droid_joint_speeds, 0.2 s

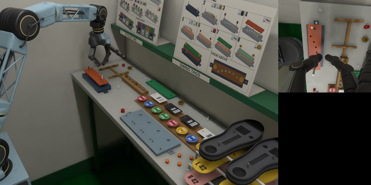R joints -25 29 -2 74 1 75 26, 742 301 122, 2 1 -100, 100 -6 2, 7, tips 0 -19 176, 30 125 157, 0 11 178, -30 125 157. Torso joints 258. Base. Camera 68 -1015 783, 50 70 -51, 81 -58 -1

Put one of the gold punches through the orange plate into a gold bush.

[0.00, 0.00, 0.00, 0.00, 0.00, 0.00, 0.00, 1.00, 0.000, 0.013, 0.000, 0.000, 0.000, 0.000, 0.000, -0.011, -0.002, 0.000, 0.000, 0.000, 0.000, 0.000, 0.000, 0.00]
